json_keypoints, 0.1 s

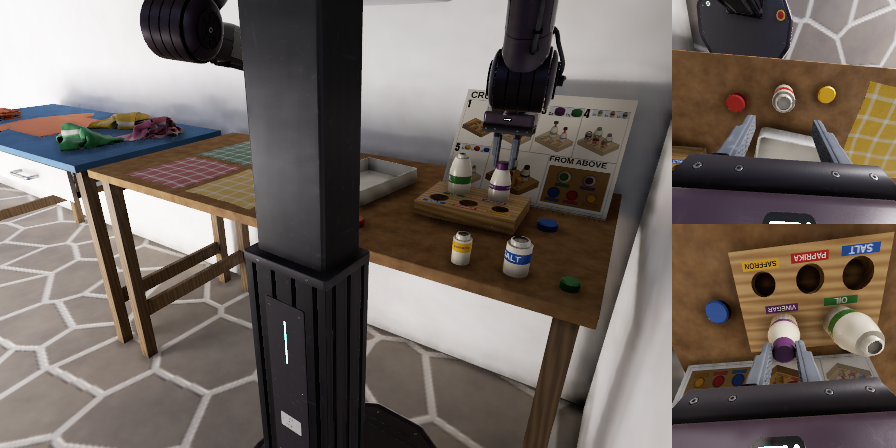R 502 -105 931, 0 0 -100, -4 100 0, 27. L 201 243 947, 0 0 -100, -5 100 0, 70. Base. Camera -566 -395 1232, 73 55 -41, 60 -80 -1
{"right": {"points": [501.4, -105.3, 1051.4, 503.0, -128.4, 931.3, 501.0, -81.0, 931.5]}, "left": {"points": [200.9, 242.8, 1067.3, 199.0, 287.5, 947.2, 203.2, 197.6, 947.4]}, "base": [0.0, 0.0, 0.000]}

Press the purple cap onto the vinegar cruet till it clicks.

{"right": {"points": [501.0, -105.5, 1049.6, 502.1, -115.1, 929.6, 501.2, -94.9, 929.7]}, "left": {"points": [200.9, 242.7, 1067.2, 199.0, 287.5, 947.1, 203.2, 197.6, 947.3]}, "base": [0.2, 0.0, 0.000]}
